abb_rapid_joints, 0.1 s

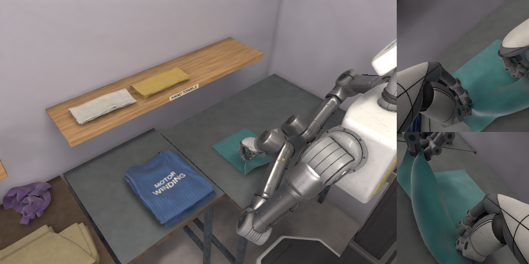R joints 47 46 -98 118 3 -62 90, 477 -91 24, -3 -1 -100, 93 37 -3, 2, tips 18 46 131, 24 64 135, 7 64 134, -11 61 131. L joints 14 21 -56 125 -9 -93 57, 463 58 99, 2 -1 -100, -100 9 -2, 0, tips 18 -45 133, 25 -60 135, 6 -60 135, -12 -55 132. Torso joints 812. Base. Camera -128 865 1139, 57 -48 -67, -64 -77 0
T_ROB_R: MoveAbsJ [47.4,46.3,-98.1,118.3,3.2,-61.7,90.1], vmax, fine, tool0;
T_ROB_R: g_MoveTo 1.5;
T_ROB_R: Set_thumb [18.1,46.4,131.2];
T_ROB_R: Set_index [24.2,64.3,134.8];
T_ROB_R: Set_middle [6.6,64.0,134.5];
T_ROB_R: Set_ring [-11.1,61.3,131.3];
T_ROB_L: MoveAbsJ [13.6,20.6,-55.9,125.1,-9.2,-93.2,56.6], vmax, fine, tool0;
T_ROB_L: g_MoveTo 0.0;
T_ROB_L: Set_thumb [17.7,-45.0,133.2];
T_ROB_L: Set_index [25.5,-59.5,135.0];
T_ROB_L: Set_middle [6.2,-60.2,134.6];
T_ROB_L: Set_ring [-11.8,-54.8,131.5];
Set_torso [811.7];
Set_base [0.0,0.0,0.0];

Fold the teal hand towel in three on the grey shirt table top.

T_ROB_R: MoveAbsJ [48.0,47.1,-97.8,119.9,4.0,-62.4,89.7], vmax, fine, tool0;
T_ROB_R: g_MoveTo 0.0;
T_ROB_R: Set_thumb [19.1,59.4,126.2];
T_ROB_R: Set_index [23.2,52.4,130.8];
T_ROB_R: Set_middle [6.6,59.3,132.5];
T_ROB_R: Set_ring [-11.1,60.2,131.3];
T_ROB_L: Set_thumb [19.7,-63.9,125.2];
T_ROB_L: Set_index [22.9,-47.7,130.0];
T_ROB_L: Set_middle [6.0,-54.3,132.0];
T_ROB_L: Set_ring [-11.8,-54.7,131.5];
Set_base [0.0,-0.2,0.0];
